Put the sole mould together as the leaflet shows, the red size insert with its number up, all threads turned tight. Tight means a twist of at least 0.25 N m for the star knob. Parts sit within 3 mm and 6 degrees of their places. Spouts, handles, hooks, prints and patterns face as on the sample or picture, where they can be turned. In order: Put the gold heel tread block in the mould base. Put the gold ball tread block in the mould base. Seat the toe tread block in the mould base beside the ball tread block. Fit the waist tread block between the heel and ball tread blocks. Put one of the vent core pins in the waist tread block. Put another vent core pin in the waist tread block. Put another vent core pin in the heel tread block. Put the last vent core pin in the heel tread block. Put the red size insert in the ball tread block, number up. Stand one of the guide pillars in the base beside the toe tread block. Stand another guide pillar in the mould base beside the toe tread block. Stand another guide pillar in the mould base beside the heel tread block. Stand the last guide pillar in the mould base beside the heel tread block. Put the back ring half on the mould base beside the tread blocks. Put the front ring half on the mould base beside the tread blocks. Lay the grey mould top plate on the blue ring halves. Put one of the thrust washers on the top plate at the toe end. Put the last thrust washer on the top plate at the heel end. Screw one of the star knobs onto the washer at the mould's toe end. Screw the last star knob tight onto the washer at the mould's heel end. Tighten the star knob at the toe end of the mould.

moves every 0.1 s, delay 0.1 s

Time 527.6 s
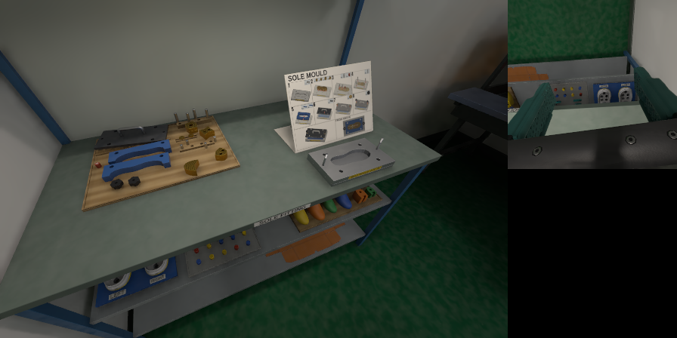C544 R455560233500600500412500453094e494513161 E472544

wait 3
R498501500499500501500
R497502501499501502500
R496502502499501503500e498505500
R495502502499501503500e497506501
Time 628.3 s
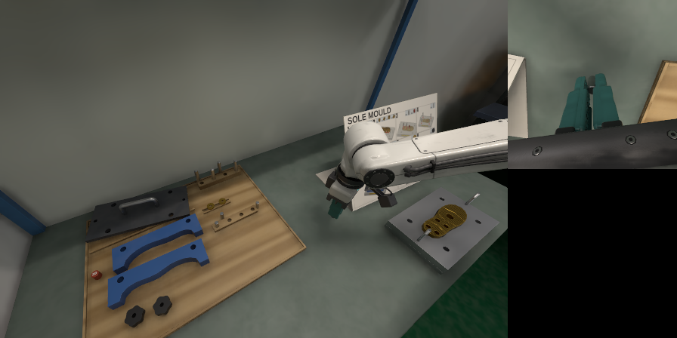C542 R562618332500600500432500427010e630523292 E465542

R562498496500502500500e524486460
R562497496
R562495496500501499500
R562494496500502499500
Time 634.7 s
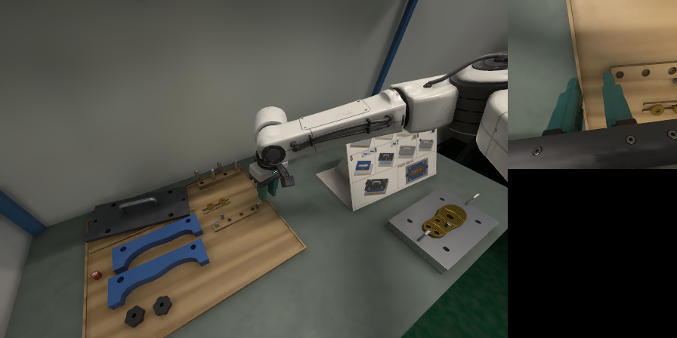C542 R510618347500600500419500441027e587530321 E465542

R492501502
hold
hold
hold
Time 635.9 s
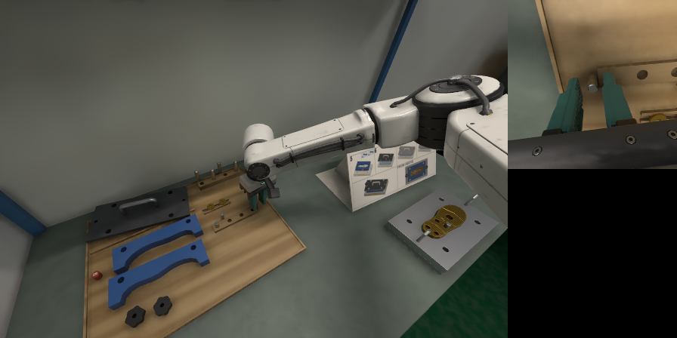C542 R505629348500600499418500442027e581537322 E465542

R500499500
hold
hold
hold
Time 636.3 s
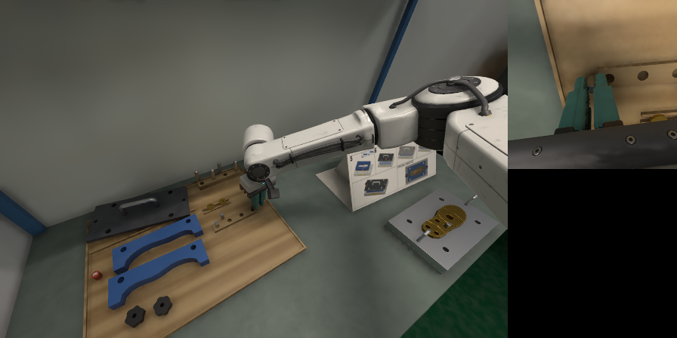C542 R505629348500600500418500442010e581538322 E465542

hold
R500499499
R501492499
R503483500
R514477499
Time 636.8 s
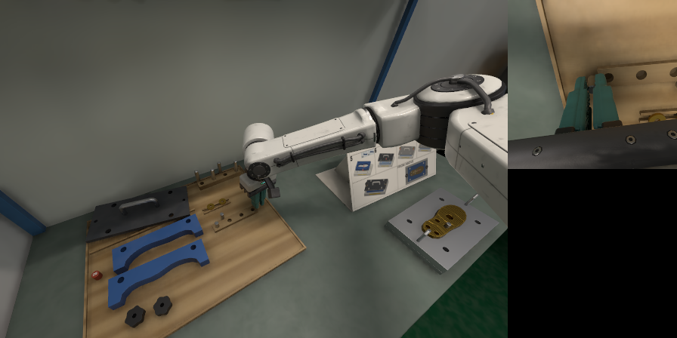C542 R506627348500600500419500442010e581537322 E465542

R528475496500501500500
R545478494e543478485
R556482493500502500500e549479479
R562486492e551482474
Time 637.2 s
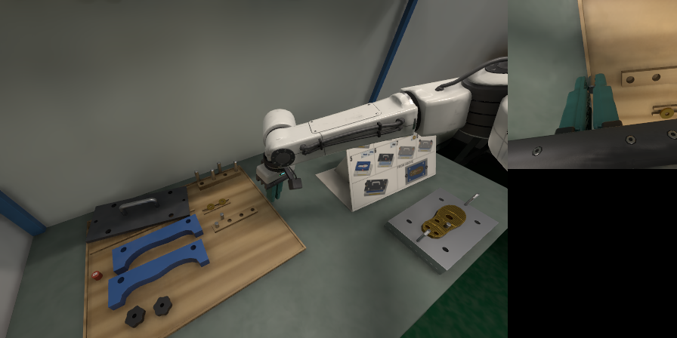C542 R520618346500600500418500443010e593530319 E465542

R563488492499502500500e550485470
R563488492e548483466
R562489492500502500500e543483464
R563489492
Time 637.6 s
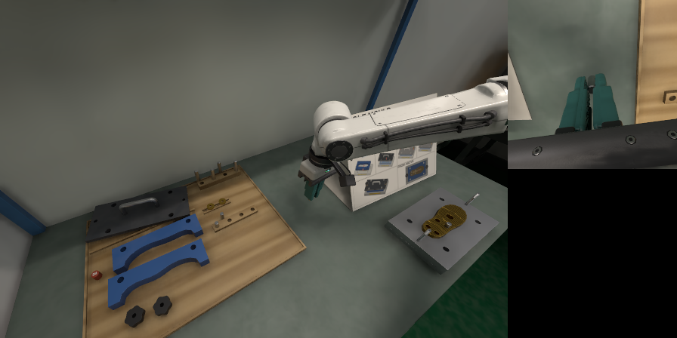C542 R550611342500600500416500446010e619520302 E465542

R563489492500502499500
R563491492
R563492492499501500500e529486458
R563494492500502500500e525488459
